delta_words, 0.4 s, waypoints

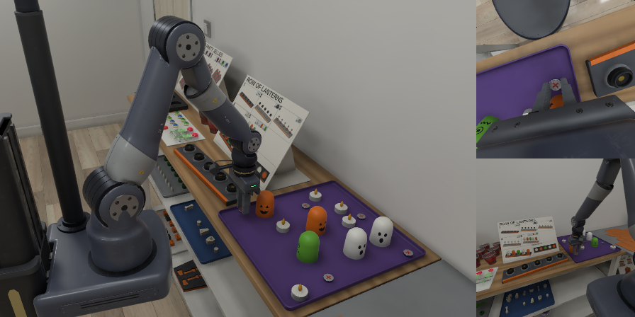R 30 698 964, 0 100 0, -43 0 90, 23. Base. Camera 738, 1 48 87, 100 -2 0

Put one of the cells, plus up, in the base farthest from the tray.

R left 31 up 51 away 62 tipaway 0 close 6 B500500500
